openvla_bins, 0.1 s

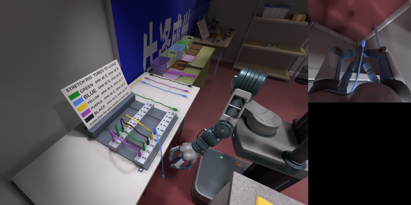R 115 333 781, -58 67 48, -47 21 -86, 34, tips 0 -26 157, 26 0 157, 0 27 157, -27 0 158. Base. Camera 1515, 1 -75 -66

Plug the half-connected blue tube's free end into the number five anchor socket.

124 138 129 128 136 139 54 128 128 128 128 128 128 128 128 128 128 128 128 128 128 128
